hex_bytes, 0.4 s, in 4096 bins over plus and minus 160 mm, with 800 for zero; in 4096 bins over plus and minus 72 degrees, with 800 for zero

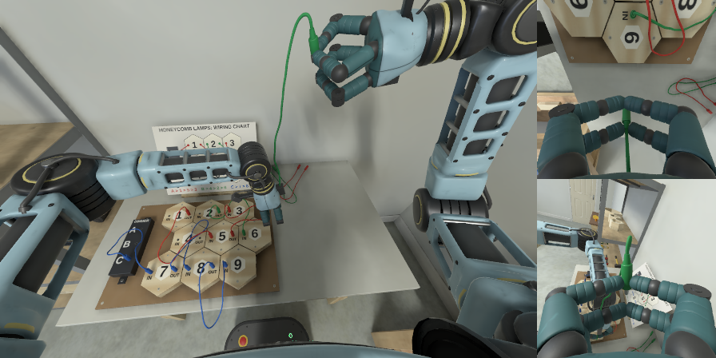R 58 89 299, -93 30 21, 12 -30 95, 5, tips 19 -10 108, 19 11 108, -19 5 107, -19 -5 107. L 17 477 288, 23 97 2, -9 0 100, 0, tips 19 4 110, 19 -8 111, -19 -9 109, -19 9 109. Base. Head -5 48. Camera 671, 0 74 67, 100 0 0

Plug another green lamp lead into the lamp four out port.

6847878A9800800800FFF8008008008008008008008008008008008009778037767DC811742FFF8007CA7D580083E7DC80082E7DB8007D27DB800800800800800
